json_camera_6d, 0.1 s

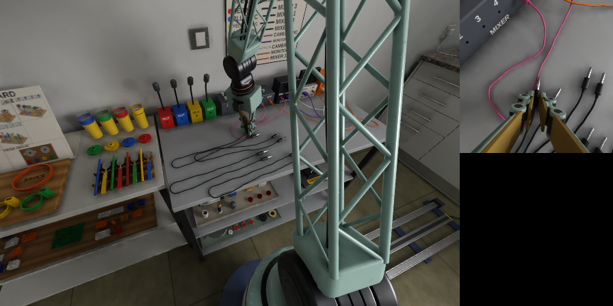R 90 -114 893, 17 56 81, 79 41 -45, 12. Base. Head -22 47. Camera 607, 0 -68 -74
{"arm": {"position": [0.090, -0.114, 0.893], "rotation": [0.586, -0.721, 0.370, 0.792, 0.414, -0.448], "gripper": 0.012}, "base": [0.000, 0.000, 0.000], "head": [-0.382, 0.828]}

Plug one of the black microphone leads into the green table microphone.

{"arm": {"position": [0.088, -0.112, 0.891], "rotation": [0.586, -0.722, 0.368, 0.792, 0.413, -0.449], "gripper": 0.000}, "base": [0.000, 0.000, 0.000], "head": [-0.382, 0.828]}
